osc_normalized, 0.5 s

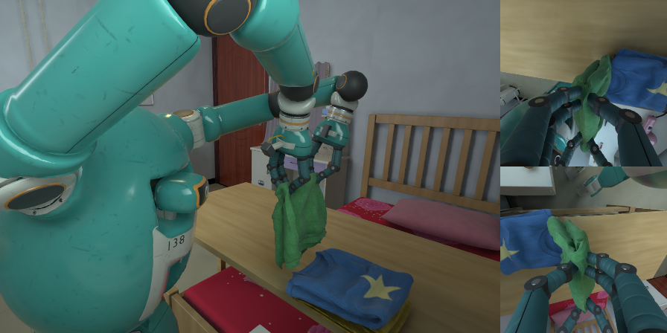R 353 108 1079, -9 30 -95, -84 50 23, 4, tips 0 -14 146, 12 8 147, -12 7 147. L 415 211 1078, -31 -5 -95, 81 -54 -23, 3, tips 0 12 146, 12 -9 146, -12 -6 147. Base. Camera 408 -506 1273, -22 95 -24, 97 23 1

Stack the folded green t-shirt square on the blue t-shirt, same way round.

[0.022, -0.016, -0.117, 0.002, 0.019, 0.000, 1.00, 0.000, 0.000, 0.000, 0.000, 0.000, 0.000, 0.000, 0.000, 0.000, 0.031, -0.014, -0.118, 0.011, 0.009, 0.001, 1.00, 0.000, 0.000, 0.000, 0.000, 0.000, 0.000, 0.000, 0.000, 0.000, 0.000, 0.000, 0.000]
